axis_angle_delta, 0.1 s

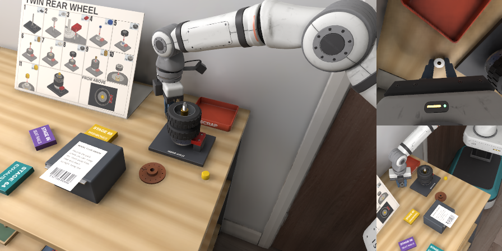R 692 -319 15, 0 0 -100, -47 88 0, 26. Camera 553 304 492, 10 -77 -63, -99 -17 4

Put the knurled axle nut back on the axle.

position: 0.0 0.0 1.3; rotation: 0.00 0.01 1.00 2.5; gripper: 0.0
